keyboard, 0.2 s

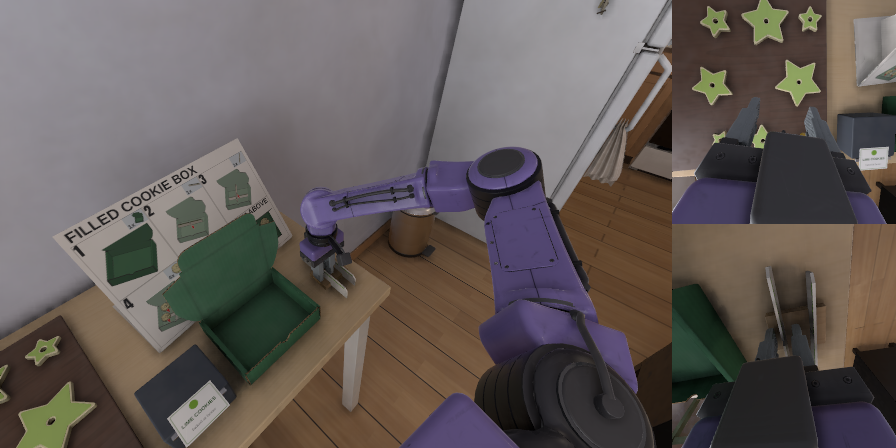R -31 638 494, 0 100 0, 72 0 70, 23. L -491 480 79, -28 88 38, 80 0 61, 66. Base. Head -38 44. Camera 668, 0 69 72, 100 0 0

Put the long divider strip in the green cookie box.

R> x3
